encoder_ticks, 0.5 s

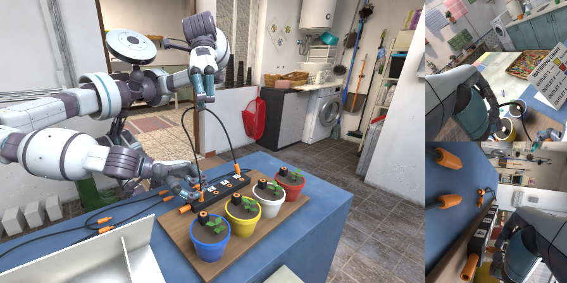R joints -58 108 85 103 135 -13 -119, 860 -335 67, 90 4 -44, 1 99 11, 0, tips 24 44 132, 27 69 135, 9 55 79. L joints 140 -3 -76 60 79 -64 22, 857 -333 319, 13 -13 -98, -69 70 -18, 0, tips 24 -49 133, 28 -64 135, 9 -56 79. Torso joints 284. Base. Camera 1166 -745 455, -51 76 -39, 83 56 0
1387,3274,3018,3221,3583,1902,696,0,24,44,132,27,69,135,9,55,79,3638,2018,1187,2734,2945,1319,2294,0,24,-49,133,28,-64,135,9,-56,79,284,0,0,2048

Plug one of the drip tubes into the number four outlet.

1355,3277,3042,3212,3603,1901,665,0,28,64,121,31,51,124,9,55,79,3637,2016,1187,2728,2946,1319,2291,0,28,-70,121,32,-44,121,9,-55,79,284,0,0,2048
